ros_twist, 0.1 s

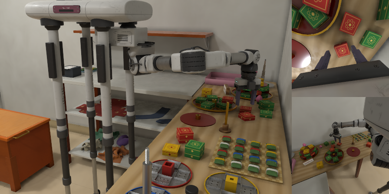R 748 71 75, 0 0 -100, 89 45 0, 67. Base. Camera 654 -1218 479, -29 91 -30, 95 31 1

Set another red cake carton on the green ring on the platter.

twist: {linear: {x: 0.039, y: -0.055, z: -0.042}, angular: {x: 0.02, y: 0.02, z: 0.28}}
gripper: {position: 0.067}
cmd_vel: {linear: {x: 0.000, y: 0.000}, angular: {z: 0.00}}
